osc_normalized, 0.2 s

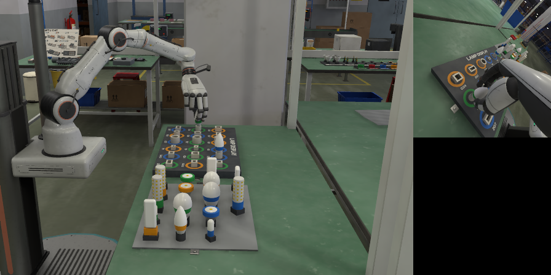R 584 351 95, -1 0 -100, 37 -93 0, 35, tips 21 37 177, 34 94 178, 9 94 177, -14 61 80, -32 59 72. Base. Camera 678 -1632 662, -3 95 -32, 100 3 1

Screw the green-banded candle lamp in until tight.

[-0.001, -0.005, 0.000, -0.004, 0.005, 0.418, 0.42, 0.000, 0.009, 0.000, 0.000, 0.000, 0.000, 0.000, 0.002, 0.006, -0.001, -0.009, 0.022, 0.002, -0.008, 0.022, 0.000, 0.000, 0.000]
